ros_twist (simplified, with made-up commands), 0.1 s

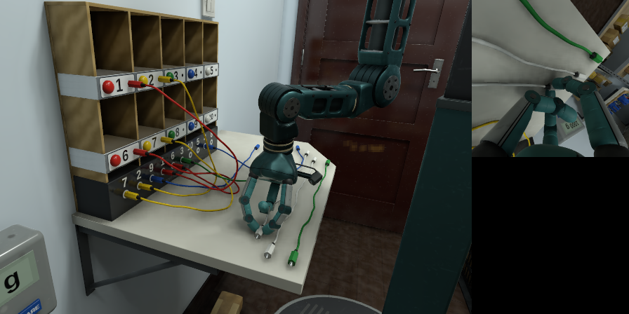R 145 302 12, -16 49 -86, -27 82 51, 20, tips 0 30 107, 11 6 151, -11 7 151. Base. Camera -150 751 353, 60 -72 -35, -76 -65 4

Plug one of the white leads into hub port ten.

twist: {linear: {x: 0.000, y: 0.000, z: 0.000}, angular: {x: 0.00, y: 0.00, z: 0.00}}
gripper: {position: 0.018}
thumb: {thumb_x: 0.000, thumb_y: 0.000, thumb_z: 0.000}
index: {index_x: 0.000, index_y: 0.000, index_z: 0.000}
middle: {middle_x: 0.000, middle_y: 0.000, middle_z: 0.000}
cmd_vel: {linear: {x: 0.000, y: 0.000}, angular: {z: 0.00}}
